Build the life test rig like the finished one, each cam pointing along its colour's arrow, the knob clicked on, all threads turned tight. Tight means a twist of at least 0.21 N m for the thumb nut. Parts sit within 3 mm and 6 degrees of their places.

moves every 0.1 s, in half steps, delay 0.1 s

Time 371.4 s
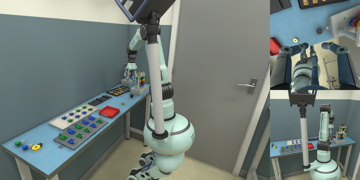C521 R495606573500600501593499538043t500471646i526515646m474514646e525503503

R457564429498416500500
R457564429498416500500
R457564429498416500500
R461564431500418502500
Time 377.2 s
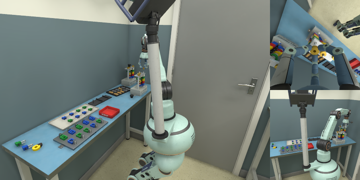C521 R526587629500600500466500406021t500482645i515509645m483509645e532523543

R500502500
hold
hold
hold
R500504498500498500500
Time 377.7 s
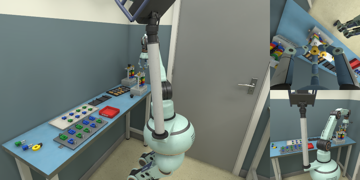C521 R526588629500600500466500406021t500481645i515509645m483510646e532523543

R500508498
R500510500
R500512500
R498512498500500498500
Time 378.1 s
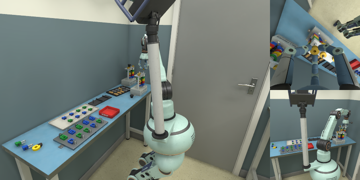C521 R526590629500600500466500406021t500481645i515509645m483510646e532523542

R498510498
R500512498
R502512500
R500510500500498500500
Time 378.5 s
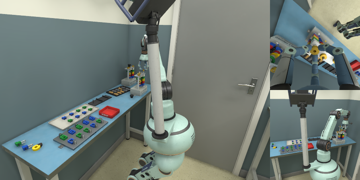C521 R526592629501600500466500406021t500481645i515509645m483510646e532523542

R500510500
R500512500
R500510500
R500506500
